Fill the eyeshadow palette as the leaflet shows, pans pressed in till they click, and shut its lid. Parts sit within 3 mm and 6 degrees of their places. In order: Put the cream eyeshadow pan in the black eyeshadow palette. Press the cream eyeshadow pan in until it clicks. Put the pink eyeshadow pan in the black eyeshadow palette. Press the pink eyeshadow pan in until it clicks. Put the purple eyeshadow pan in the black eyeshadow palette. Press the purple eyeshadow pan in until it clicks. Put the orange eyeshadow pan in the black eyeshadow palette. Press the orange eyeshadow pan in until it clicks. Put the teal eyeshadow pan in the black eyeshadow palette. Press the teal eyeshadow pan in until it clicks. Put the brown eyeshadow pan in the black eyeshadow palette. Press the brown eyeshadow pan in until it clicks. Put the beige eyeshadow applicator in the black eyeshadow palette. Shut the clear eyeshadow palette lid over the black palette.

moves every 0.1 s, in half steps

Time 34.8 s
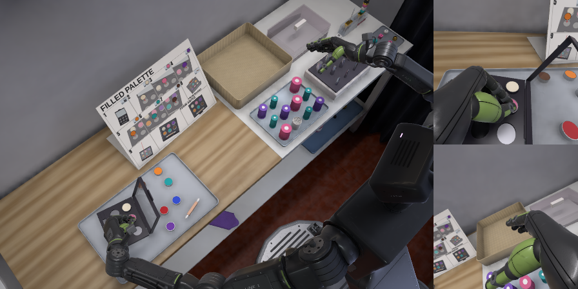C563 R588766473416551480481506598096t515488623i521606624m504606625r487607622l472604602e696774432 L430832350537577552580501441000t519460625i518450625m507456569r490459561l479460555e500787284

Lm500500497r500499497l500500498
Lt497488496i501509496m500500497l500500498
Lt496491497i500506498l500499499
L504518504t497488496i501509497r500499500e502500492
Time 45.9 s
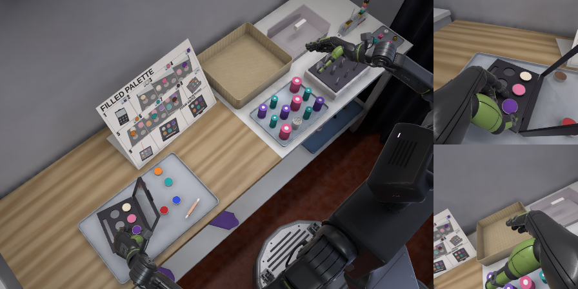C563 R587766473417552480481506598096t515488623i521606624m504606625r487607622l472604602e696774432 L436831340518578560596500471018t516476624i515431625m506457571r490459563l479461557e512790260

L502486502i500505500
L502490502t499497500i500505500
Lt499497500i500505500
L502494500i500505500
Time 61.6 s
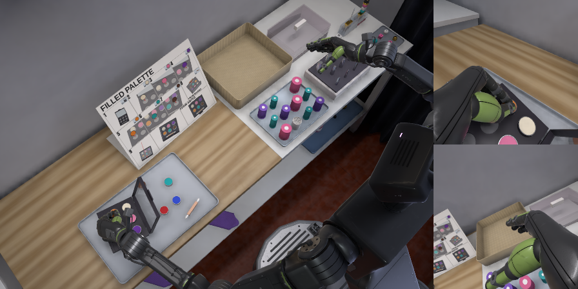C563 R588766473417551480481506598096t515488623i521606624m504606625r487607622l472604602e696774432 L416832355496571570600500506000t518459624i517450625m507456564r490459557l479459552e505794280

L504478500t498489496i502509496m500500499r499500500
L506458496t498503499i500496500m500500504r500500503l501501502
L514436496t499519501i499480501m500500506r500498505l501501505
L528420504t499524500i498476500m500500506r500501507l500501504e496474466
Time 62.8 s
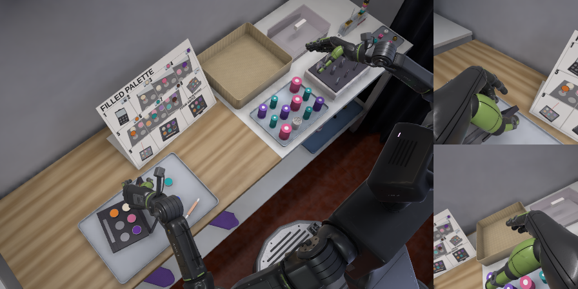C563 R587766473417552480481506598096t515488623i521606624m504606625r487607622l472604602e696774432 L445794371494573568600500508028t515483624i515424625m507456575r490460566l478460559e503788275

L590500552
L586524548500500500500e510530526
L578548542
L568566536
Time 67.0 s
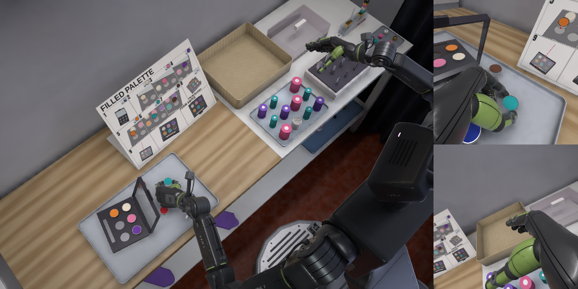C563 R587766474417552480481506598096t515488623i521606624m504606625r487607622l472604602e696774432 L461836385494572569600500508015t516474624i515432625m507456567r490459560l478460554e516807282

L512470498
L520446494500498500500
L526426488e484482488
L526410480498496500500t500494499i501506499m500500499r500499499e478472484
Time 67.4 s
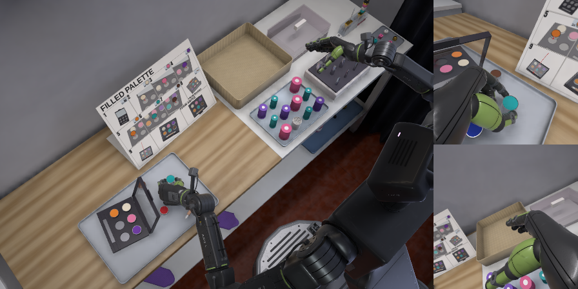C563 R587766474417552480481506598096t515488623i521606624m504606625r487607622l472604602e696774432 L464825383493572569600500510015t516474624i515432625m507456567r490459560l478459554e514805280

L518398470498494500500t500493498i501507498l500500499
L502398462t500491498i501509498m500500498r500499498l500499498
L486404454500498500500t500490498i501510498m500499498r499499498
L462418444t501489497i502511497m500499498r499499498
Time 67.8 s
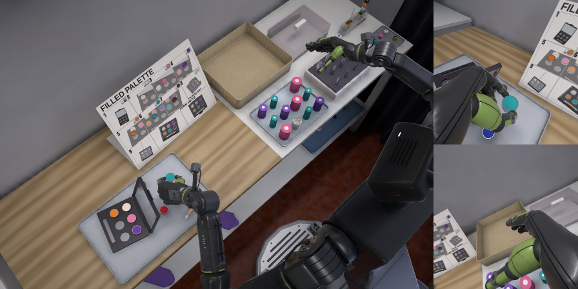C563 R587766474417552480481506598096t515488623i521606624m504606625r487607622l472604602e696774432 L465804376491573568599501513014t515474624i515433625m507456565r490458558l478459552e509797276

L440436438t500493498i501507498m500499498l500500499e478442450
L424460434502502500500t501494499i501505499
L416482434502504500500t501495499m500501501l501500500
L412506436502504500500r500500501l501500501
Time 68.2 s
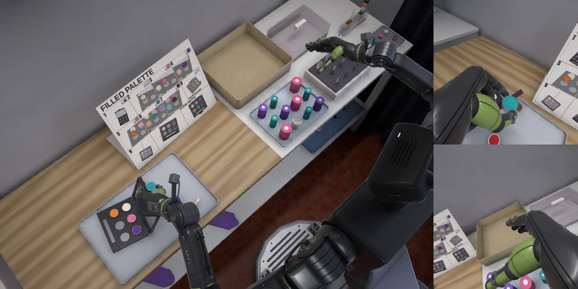C563 R587766473417552480481506598096t515488623i521606624m504606625r487607622l472604602e696774432 L450796362492573568599500511015t515474624i515432625m507455563r490457557l478459551e506786265

L414524438502504500500t500495499m500501502r500501501
L420544440502504500500t500494499
L426556444502504502500t500493498i501507498
L434568448502504502500t500491498i501509498m500500499r500499499
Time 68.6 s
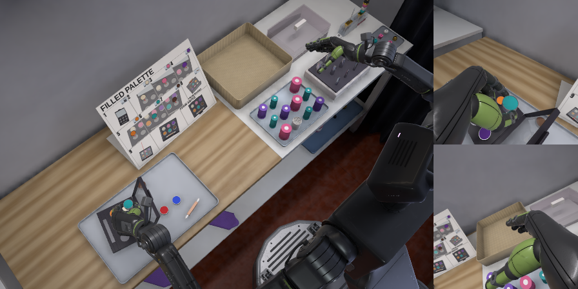C563 R587766473417552480481506598096t515488623i521606624m504606625r487607622l472604602e696774432 L432805350495572569600500507015t515474624i515432625m507456565r490458558l479459552e507783260

L444576454t501490498i501510498m500499498l500500499e502506504
L458580464t501489497i501511497r500499498
L472574474498500502500t501488497i502512497
L486558488
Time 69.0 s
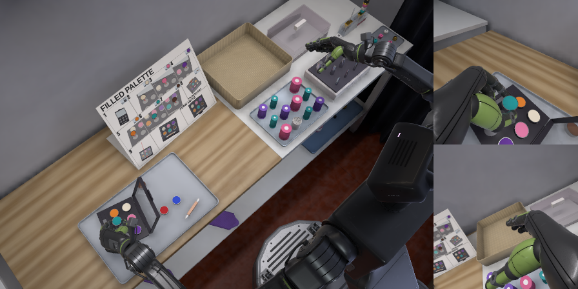C563 R587766473417552480481506598096t515488623i521606624m504606625r487607622l472604602e696774432 L422822342496572570600500506014t515473624i515433625m507455563r490457556l478459551e508786262

L494536498
L500518502500500500500t501490498i501510498
Lt500494499i500506499
Lt500495499i500505499m500500501r500500501
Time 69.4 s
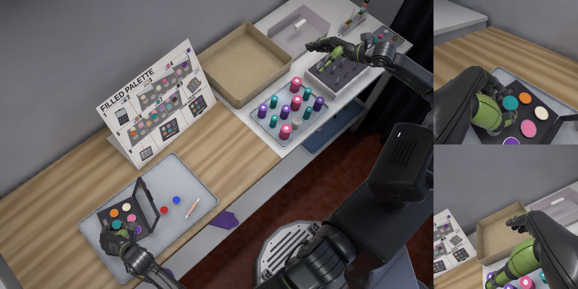C563 R587766473417552480481506598096t515488623i521606624m504606625r487607622l472604602e696774432 L421827342496572569600500505015t515473624i515433625m507455563r490457556l478459551e508788264

Lm500501502l501500501
Lt501495499r500501502
Ll501500502
hold
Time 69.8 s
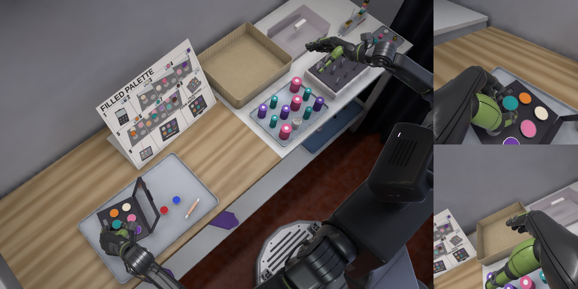C563 R587766473417552480481506598096t515488623i521606624m504606625r487607622l472604602e696774432 L421827342496572569600500506015t516474624i515432625m507456565r490458558l479459553e508789264

hold
hold
L504508506
L504518512
L502522510
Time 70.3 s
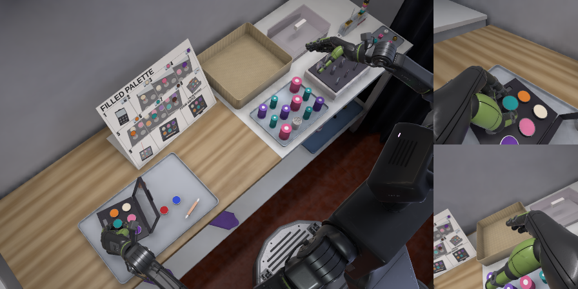C563 R587766473417552480481506598096t515488623i521606624m504606625r487607622l472604602e696774432 L421829344496572569600500505015t516474624i515432625m507456565r490458559l479459553e508790265

L500518504
L502516502
L502512500
hold
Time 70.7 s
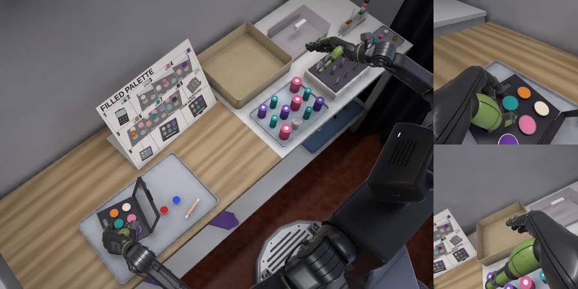C563 R587766473417552480481506598096t515488623i521606624m504606625r487607622l472604602e696774432 L421833345496572569600500505015t516474624i515432625m507456565r490458559l479459553e509792267

hold
hold
Lt500497499i501503499
Lt499500500i500501500
Lt500502500i500498500
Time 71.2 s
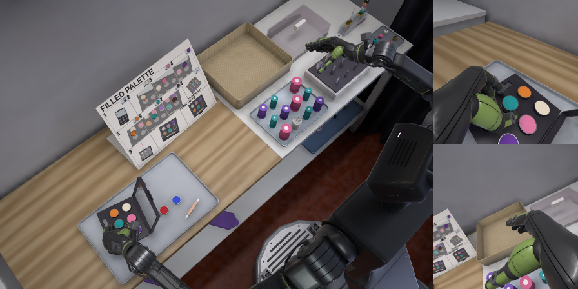C563 R587766473417552480481506598096t515488623i521606624m504606625r487607622l472604602e696774432 L421834345496572569600500505015t516474624i515432625m507456565r490458559l479459553e509792267

Lt500504500i500496500
hold
Li500497500
Li500499500m500501504r500502503l500502502
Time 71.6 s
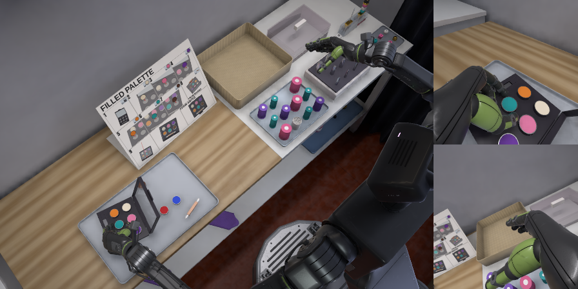C563 R587766473417552480481506598096t515488623i521606624m504606625r487607622l472604602e696774432 L421834345496572569600500505021t515478624i515428625m507456565r490458559l479459553e509792267

Lm499500506r500501505l500501504
Lm499500506l500500503
L500494500m500500505r500500504l500500503
L500490500
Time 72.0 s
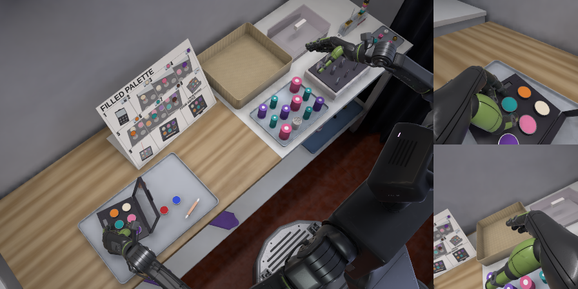C563 R587766473417552480481506598096t515488623i521606624m504606625r487607622l472604602e696774432 L421833345496572569600500505021t515478624i515427625m506456572r490459564l478460557e509792267

L502486498m500500502r500500502
L502484498t499496500i500505500m500500502l501501502
L500484500r500500501
L500488502i500505500
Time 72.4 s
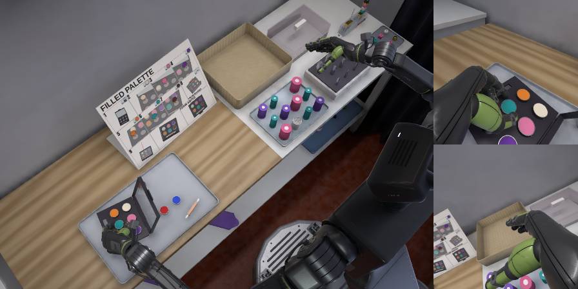C563 R587766473417552480481506598096t515488623i521606624m504606625r487607622l472604602e696774432 L421831345496572569600500506017t515476624i515431625m507457574r490459566l479461559e508791267

L500492500t500496500i500505500
L502494500i500505500
L502492500t500497500i500505500
Lt500497500i500506500
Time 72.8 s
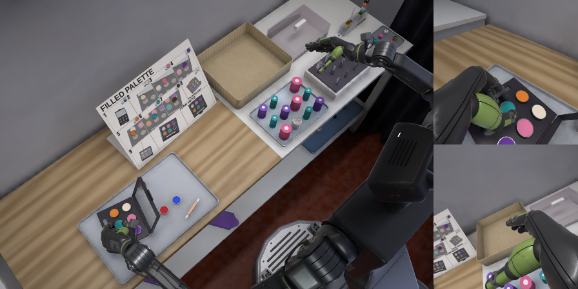C563 R587766473417552480481506598096t515488623i521606624m504606625r487607622l472604602e696774432 L421830345496572569600500506011t515472624i515436626m507457575r490460566l479461560e508791266

L500498498t500496500i501506500
L500502500i501506500
L502504500t500496500i501506500
L502506500t500496500i501506500
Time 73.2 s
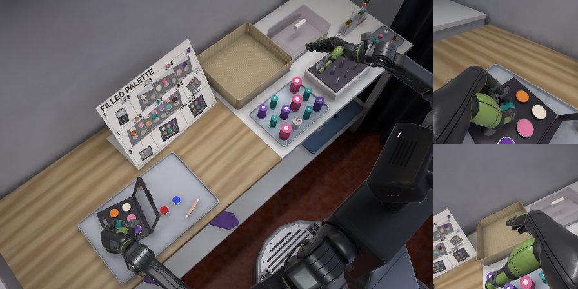C563 R587766473417552480481506598096t515488623i521606624m504606625r487607622l472604602e696774432 L421830345496572569600500505003t515468624i516443626m507457575r490460566l479461560e508791267

L502510498t500496500i501506499
L502512498t500496500
L502512498t500496500
L502516498t499495500i500501500
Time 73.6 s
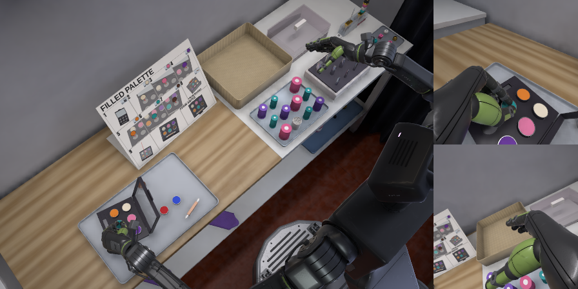C563 R587766473417552480481506598096t515488623i521606624m504606625r487607622l472604602e696774432 L421832345496572570600500506000t517465625i517449625m507457575r490460566l479461560e509792267

L502520500t498495500
L500524500t497494500
L500526500t497497499
L502528500t497491497i500505499m500500499r500500499l500500499
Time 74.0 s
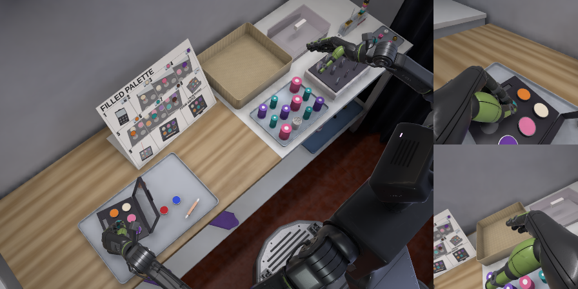C563 R588766473416551480481506598096t515488623i521606624m504606625r487607622l472604602e696774432 L421832345495571570600501506000t519463626i517450625m507457575r490460566l479461560e509792268

Lt497486495i501510497m500500497r500500497l500500497
Lt498483494i502512495
Lm500500497r500500497
Lm500500497r500500497l501499497
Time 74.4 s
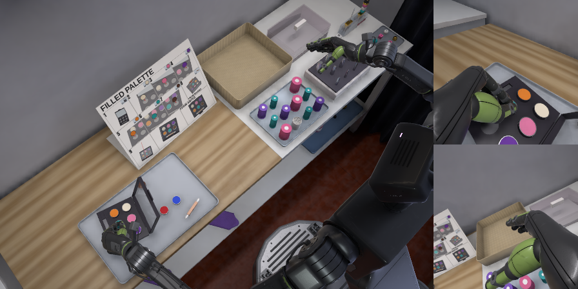C563 R588766473416551480481506598096t515488623i521606624m504606625r487607622l472604602e696774432 L421832344495571570600501506000t520461625i518452625m507457572r490460563l479461557e509792268

L504516502m500500497
L504498502m500500497r500500497
L504478504498498498500t496489496i500508497r500500499
L504458508498492498500t497503499i499495500m500500502r500500502l501500502
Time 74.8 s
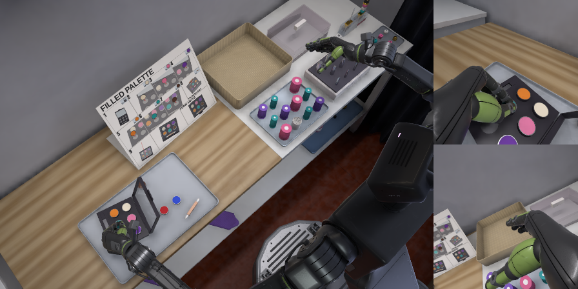C563 R587766473417552480481506598096t515488623i521606624m504606625r487607622l472604602e696774432 L421831345496572569600500506000t518460624i517450625m507457568r490460560l479460554e509792267

L506442518498484498500t497518500i498481501m500500505r500501503l500500502
L508432532500476500500t497522500i498477501m500500506r500502503
L510430546500470500500t498519500i498478500m500500502r500500502l500500502
L512432556498466500500m500500502r500500502
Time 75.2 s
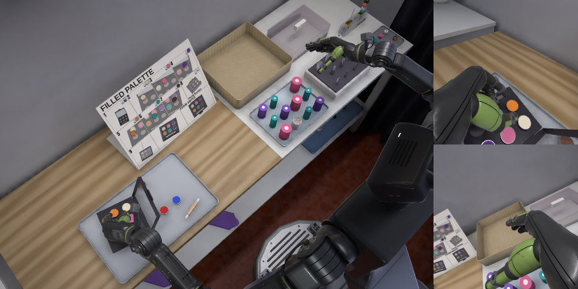C563 R587766473417552480481506598096t515488623i521606624m504606625r487607622l472604602e696774432 L422818351484572567597500523022t515479624i515429626m507457573r490461563l479460556e508793271

L516436564498464500500l500500502
L520442570498464500500r500500502l500500502
L522448574500464500500r500499501
L526456576500466500500l500501501e489504606
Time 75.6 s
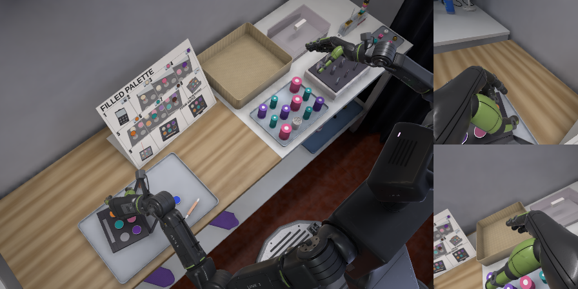C563 R587766473417552480481506598096t515488623i521606624m504606625r487607622l472604602e696774432 L425805365467573560587500549028t515483624i515423625m507457574r490460566l479460559e505798290

L530464578498466500500e493496610
L532472578498464500500e501492614
L536482576500464500500e509490612
L540492570500464500500e517488606
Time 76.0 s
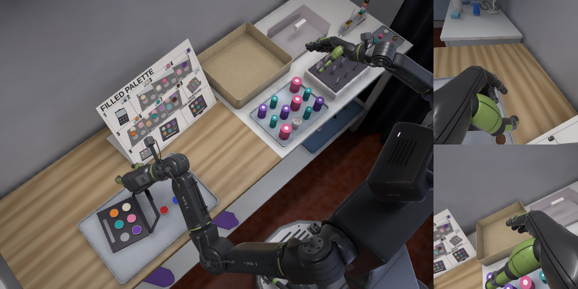C563 R587766474417552480481506598096t515488623i521606624m504606625r487607622l472604602e696774432 L431799381452573549571500570028t515483624i515423625m507457574r490460566l479461559e505796314

L542502562500464502500e524486598
L540512554500466502500
L540522544500466500500
L540530532500464500500
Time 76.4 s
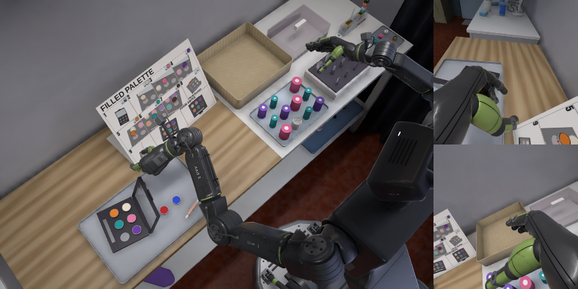C563 R587766474417552480481506598096t515488623i521606624m504606625r487607622l472604602e696774432 L439802393440572535551500586028t515483624i515423625m507457574r490460566l479461559e511793333

L538538520500464500500
L532548506500466500500
L524560492500466500500
L514570478500466500500
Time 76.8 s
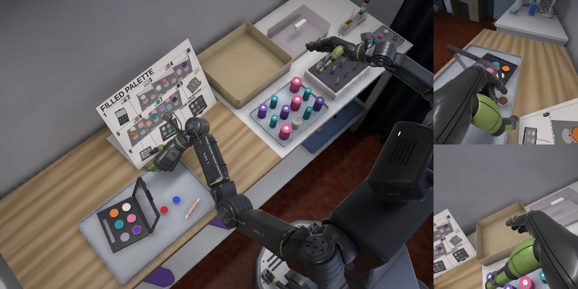C563 R587766474417552480481506598096t515488623i521606624m504606625r487607622l472604602e696774432 L446812395433572518526500597028t515483624i515423625m507457574r490460566l479461559e518792344

L502572468500470500500
L490568464500480500500
L484552466500488500500
L484536476
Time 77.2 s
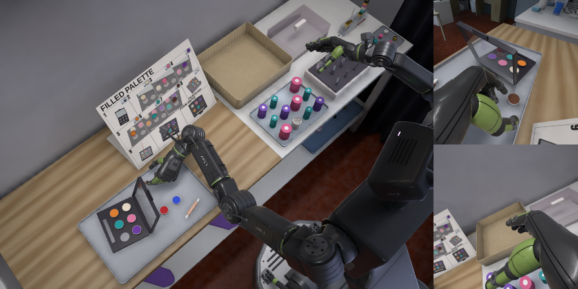C563 R587766474417552480481506598096t515488623i521606624m504606625r487607622l472604602e696774432 L445827388431572507510501600028t515483624i515423625m507457574r490460566l479461559e520792347

L488518486
L496506492
L500500496
hold
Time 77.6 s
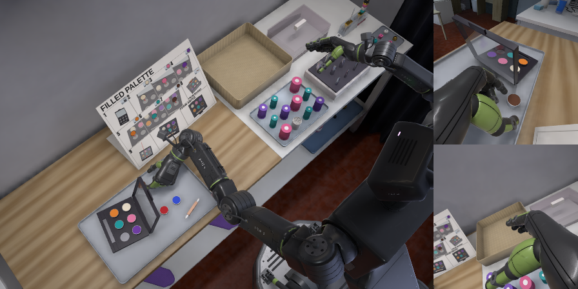C563 R587766474417551480481506598096t515488623i521606624m504606625r487607622l472604602e696774432 L443830387431572506510500600028t515483624i515423625m507457574r490460566l479461559e520792346

hold
hold
hold
L498498496
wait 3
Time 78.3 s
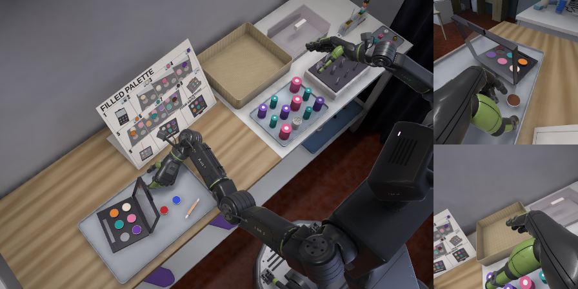C563 R587766474417552480481506598096t515488623i521606624m504606625r487607622l472604602e696774432 L443830387431572506510500600028t515483624i515423625m507457574r490460566l479461559e520792346

L492504488
L484510482
L480518478
L480520478
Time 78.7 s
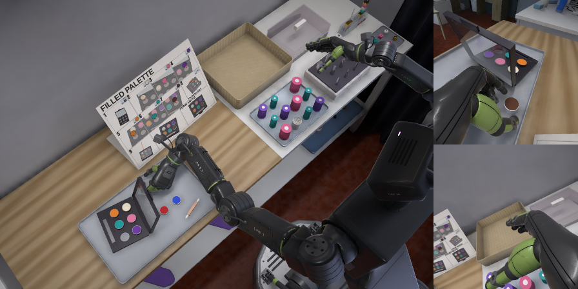C563 R587766474417552480481506598096t515488623i521606624m504606625r487607622l472604602e696774432 L439833383431572506510501600028t515483624i515423625m507457574r490460566l479461559e519792345

L486520484
L494516490
hold
hold
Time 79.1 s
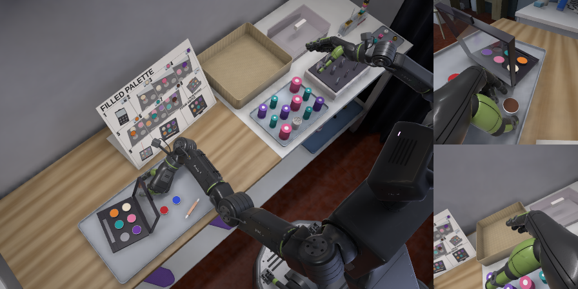C563 R587766474417551480481506598096t515488623i521606624m504606625r487607622l472604602e696774432 L438836382431572506510500600028t515483624i515423625m507457574r490460566l479461559e519792345

L500498498t500494500i500506500
Lt500488500i500512500
Li500512500
Lt500499500i500502500
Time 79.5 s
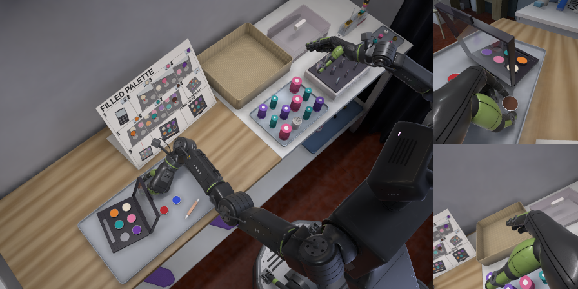C563 R587766474417552480481506598096t515488623i521606624m504606625r487607622l472604602e696774432 L438836382431572506510500600015t515475624i515432626m507457574r490460566l479461559e519791345

Lt500496499i501505499m500500498r500500499l500500499
Lt501491498i502510497m500500497r500500497l501500497
Lt501490498
Lt501493499i501506499m500500497r500500497
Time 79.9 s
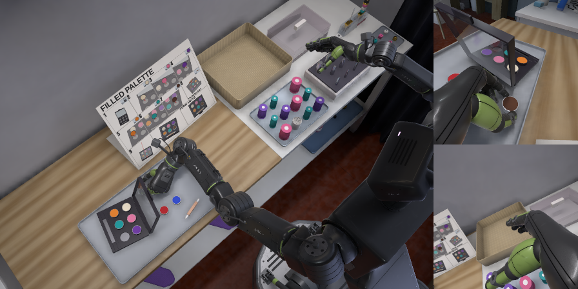C563 R587766474417552480481506598096t515488623i521606624m504606625r487607622l472604602e696774432 L438836382431572506510500600014t515475624i515434625m507457572r491460563l479461557e519791345

Lt500494499i500504499m500500497r500500497l500500498
Lt501494499m500500497l500500498
Lm500500497r499499497l500499498
L502496498m500500497
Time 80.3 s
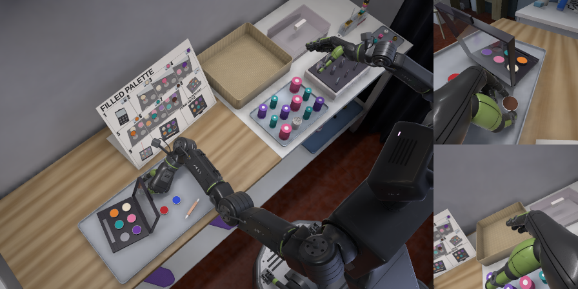C563 R587766474417552480481506598096t515488623i521606624m504606625r487607622l472604602e696774432 L438836382431572506510500600015t515474624i515433625m507457568r490460560l479460554e519791345

L506486502
L510474508
L518454518502504502500
L526438528500510502500
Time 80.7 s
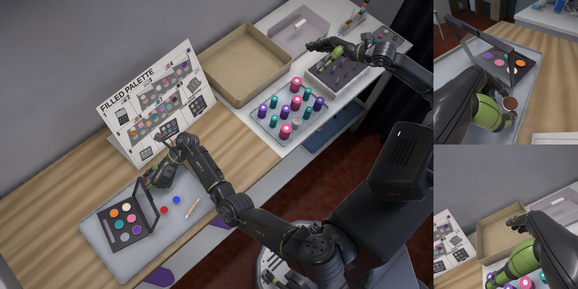C563 R587766474417552480481506598096t515488623i521606624m504606625r487607622l472604602e696774432 L441828386430571508512500599015t515474624i515433625m507457566r490459559l479460554e519792345

L530424534500516502500i501506499m500499500r500499499l500499499e496508488
L528410536500522504500t500493499i501507499m500499499
L512402522500526502500t500491498i501509498m500499498r500499498l500499498
L494402502500528500500t501490498i502510498r500499498
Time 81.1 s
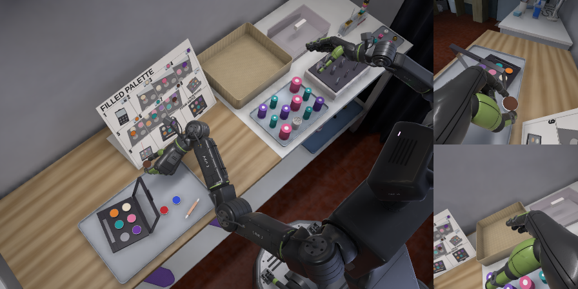C563 R587766474417551480481506598096t515488623i521606624m504606625r487607622l472604602e696774432 L445809392432570520528500596015t515474624i515433625m507456565r490458558l478459553e517794341

L472418466500526498500t501489497i502511497m500499498l500499498
L454438436500522498500t501488497i502512497r500499498
L444464414500516496500e458504420
L446484406500512496500t501492498i501508498m500500499e464506416
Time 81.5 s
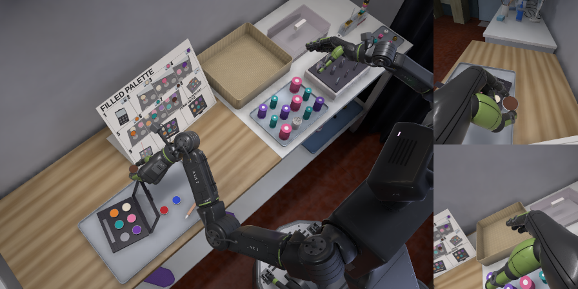C563 R587766473417552480481506598096t515488623i521606624m504606625r487607622l472604602e696774432 L436798378437572529542500591015t515474624i515433625m507455563r490457556l478458551e509794328

L452502402498510496500t501495499i500505499e476512414
L458512400498508498500m500501501r500500501l501501501e486514414
L464524400500506498500m500501502r500500502l501501502e494518410
L470534400500506498500
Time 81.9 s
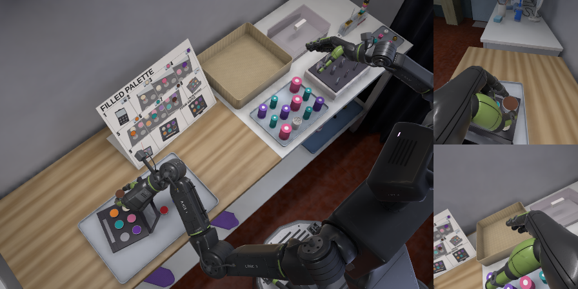C563 R587766474417552480481506598096t515488623i521606624m504606625r487607622l472604602e696774432 L427802358441574532548500588015t515474624i515433625m507456564r490457557l478459552e505798308

L480544402500508498500
L488550406500508500500
L496560412500510502500
L506566420502510502500
